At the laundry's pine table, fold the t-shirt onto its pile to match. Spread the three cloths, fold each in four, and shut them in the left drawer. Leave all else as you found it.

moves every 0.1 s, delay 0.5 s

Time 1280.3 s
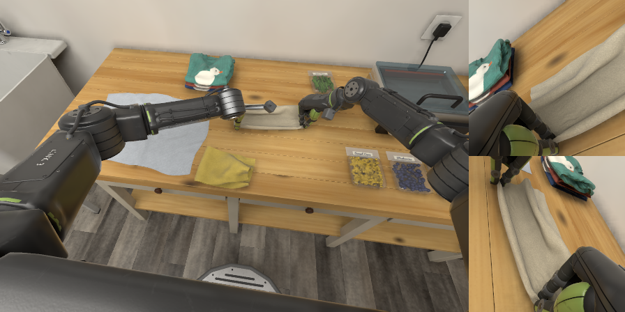C557 R559646376499600501432499574000t515539625i516553626m506544564r491541557l479540552e595580286 L502646373500600501498501400000t515458626i516444627m507455563r490459556l478459551e433583311 E508556

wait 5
R501498497 L498500498
R501494497 L498496499
R500488497501500500500 L499490500501500500500e505493504
R499482497 L500483500
R500479497501500501500e496491506 L500479499501500500500
R500477498501501501500 L500477499502500500500
R500476498501501501500 L500478499
R500478497501501501500 L500478499501501500500
R499477496502502501500 L500477498502501500500
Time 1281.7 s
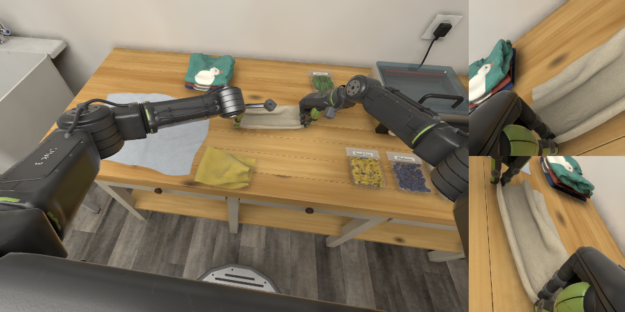C557 R559643375499600501432499573000t515539625i516553626m506545563r490543556l478542551e597578285 L502643373500600502498502400000t515458626i516444627m507455563r490457556l478459551e432580311 E508556

R499477494502502501500 L500477497502502500500
R500477492502502501500 L499477497502502500500
R500477491501503501500 L499478497502502500500
R500478490501503501500 L500479497502502500500
R500478490501502501500e503490500 L500478497502502500500
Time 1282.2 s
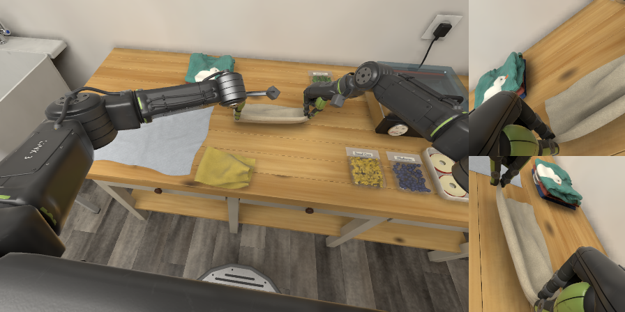C557 R560633376497600503433496574000t515539625i516553626m506545563r490543556l478542551e600573284 L502632374500600504498504400000t515458626i516444627m507455563r490457556l478459551e430577312 E508556

R500478489502502501500 L500479497502502500500
R500479489502503501500 L500479497502502500500e502489503
R500480488501503501500 L500480496501502500500
R500480488501503501500 L500480496501503500500
R500480488501504501500 L501481496501504500500
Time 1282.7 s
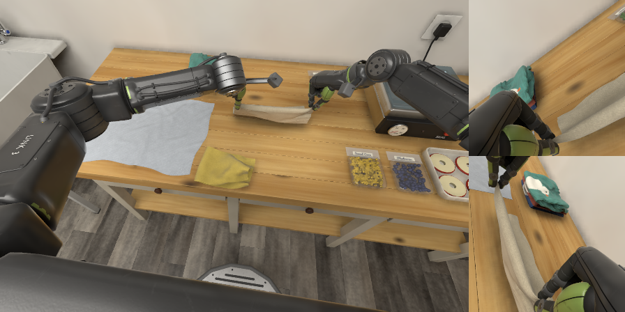C557 R560621373495600506437493577000t515539625i516553626m506545563r490543556l478542551e607569280 L503621373500600508495508400000t515458626i516444627m507455563r490457556l478459551e428572313 E508556

R500482487501504501500 L501481495501504500500
R500482486501504500500 L501482494501504500500
R500482484500504500500 L501482493501504500500
R500482483500504500500 L501482493501504499500
R501483483501504501500 L502483493501504499500
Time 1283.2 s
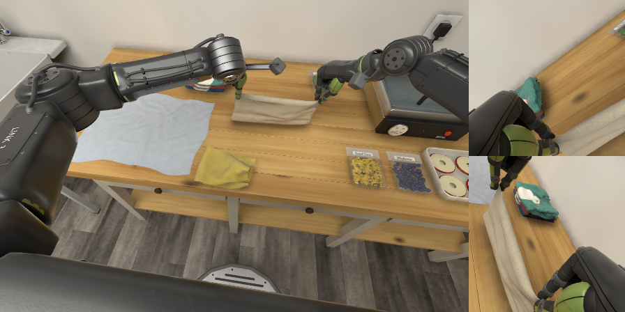C557 R560610368494599509441489580000t515539625i516553626m506545563r490543556l478542551e613563275 L503610372501599510491510401000t515458626i516444627m507455563r490457556l478459551e426566314 E508556

R500485484501503501500 L502486493501504500500
R500488487500503500500 L502488493501503500500e504492502
R500491490500502500500 L501491495501502500500e502495501
R500495492500501500500 L500494496
R500498495 L500498497500501500500
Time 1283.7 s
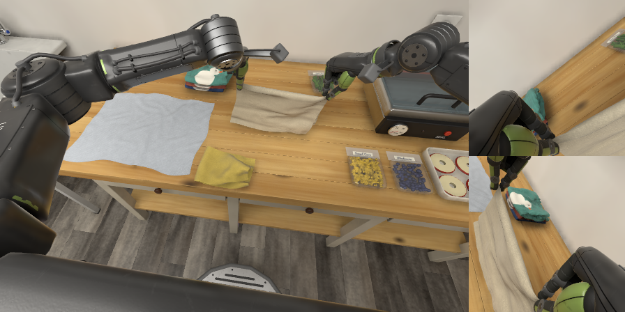C557 R561600361494599510447488584000t515539625i516553626m506545563r490543556l478542551e618559270 L504600370502599512483512402000t515458626i516444627m507455563r490457556l478459551e424562314 E508556

L500499498
hold
hold
hold
hold
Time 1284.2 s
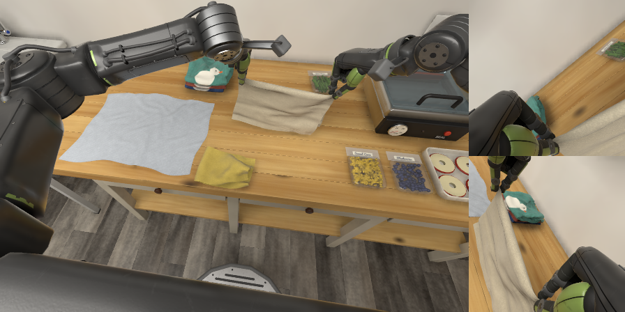C557 R561594355493599512451486586000t515539625i516553626m506545563r490543556l478542551e621557265 L505594368503599514479514403000t515458626i516444627m507455563r490457556l478459551e423559314 E508556

R498500498
hold
hold
hold
hold
